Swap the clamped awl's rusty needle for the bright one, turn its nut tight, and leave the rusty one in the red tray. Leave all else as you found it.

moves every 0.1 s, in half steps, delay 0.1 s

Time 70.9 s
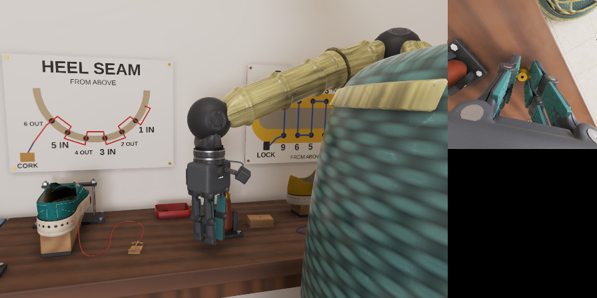C507 R493566423500600500444500417018e600470462

R502474504500496500500
R503444510500494500500
R505418516500492500500e531468486
R505404518500490500500
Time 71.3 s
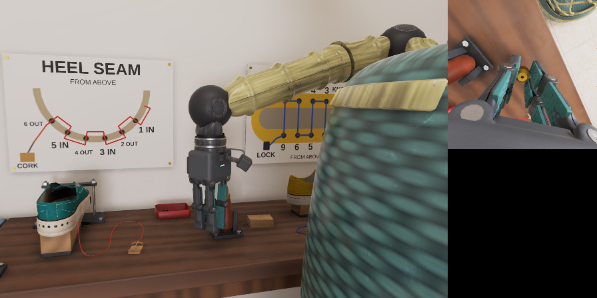C507 R494558424500600500447500416018e602469462

R508396519500490500500
R508396523500488500500
R513402535500482498500
R516416551500474498500
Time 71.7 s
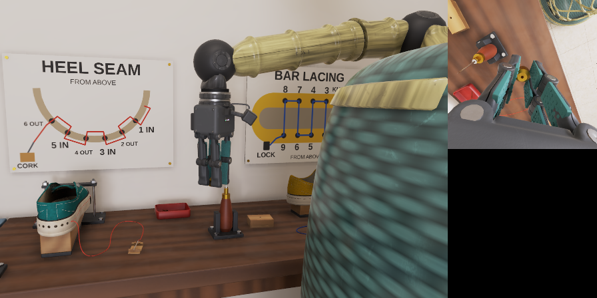C507 R496533431500600500457500410018e612461458

R523450570500466500500
R526486580500460500500
R523510568500466498500
R513518545500478498500
